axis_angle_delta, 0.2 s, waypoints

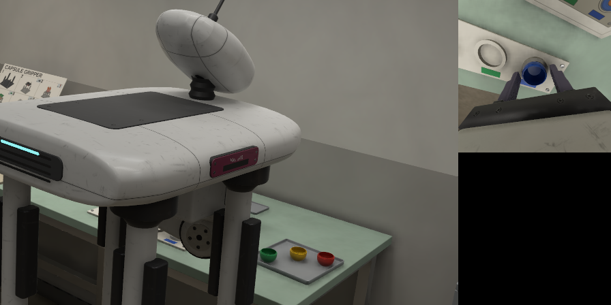R 541 313 895, -1 0 -100, 56 -83 0, 60. Base. Camera -848 -763 1610, 80 54 -26, 58 -81 10

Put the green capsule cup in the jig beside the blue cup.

position: 0.1 -0.2 1.0; rotation: 0.77 0.42 -0.49 0.1
base: 0.0 0.0 0.0
